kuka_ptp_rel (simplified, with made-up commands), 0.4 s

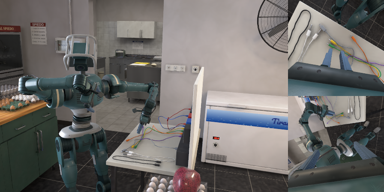R joints -62 141 74 80 -18 94 -172, 419 -114 412, -48 61 -62, 35 -52 -78, 110. L joints 75 73 -87 119 101 -80 -84, 326 260 118, -23 -26 -94, -78 62 1, 24. Torso joints 491. Base. Camera 1606 -738 771, -75 61 -24, 63 78 2

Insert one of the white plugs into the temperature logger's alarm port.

R: PTP_REL {A1 0.02, A2 0.07, A3 0.01, A4 -0.05, A5 0.02, A6 0.00, A7 0.04}
L: PTP_REL {A1 -1.18, A2 -22.44, A3 -3.96, A4 -14.37, A5 -3.74, A6 -1.12, A7 -11.58}
